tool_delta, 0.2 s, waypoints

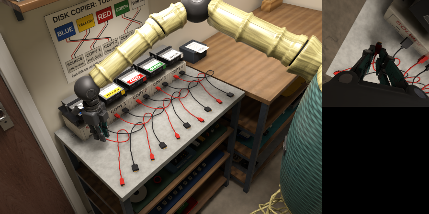R -296 789 766, 0 100 0, 39 1 92, 14. Camera 861, -5 65 76, 100 7 0

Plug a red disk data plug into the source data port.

R517509508500500537486
